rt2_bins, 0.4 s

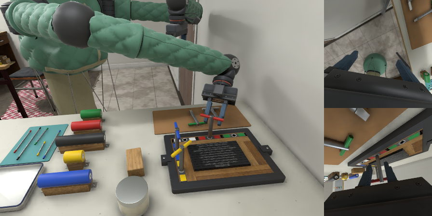R 951 -156 50, 10 -76 -64, 99 13 0, 34. L 673 91 185, 0 0 -100, 0 -100 0, 110. Camera 1120 -695 432, -49 70 -52, 83 55 -4

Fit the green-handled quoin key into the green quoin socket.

0 121 138 132 178 135 152 176 128 128 128 128 128 128 0
